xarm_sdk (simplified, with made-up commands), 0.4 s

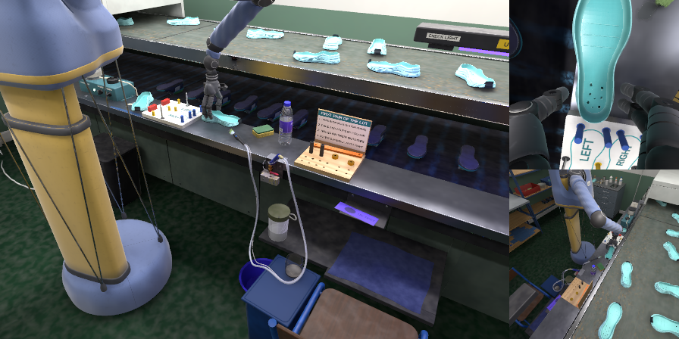R 574 -362 801, 0 1 -100, -99 10 0, 88, tips 0 -56 177, 15 55 178, -15 55 178. Base. Camera -1011 -1080 1562, 80 24 -55, 30 -96 1
arm.set_servo_cartesian([573.5, -361.7, 801.3, 179.8, 0.5, -96.0])
arm.set_gripper_position(493)
arm.move_thumb(0.0, -56.1, 176.9)
arm.move_index(15.2, 55.0, 178.4)
arm.move_middle(-15.2, 54.5, 178.0)
base.move(0.0, 0.0, 0.0)

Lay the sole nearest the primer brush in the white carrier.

arm.set_servo_cartesian([573.7, -362.2, 793.1, 180.1, 0.3, -96.3])
arm.set_gripper_position(495)
arm.move_thumb(0.0, -55.5, 176.8)
arm.move_index(15.2, 55.3, 178.5)
arm.move_middle(-15.2, 54.3, 178.0)
base.move(0.0, 0.1, 0.0)
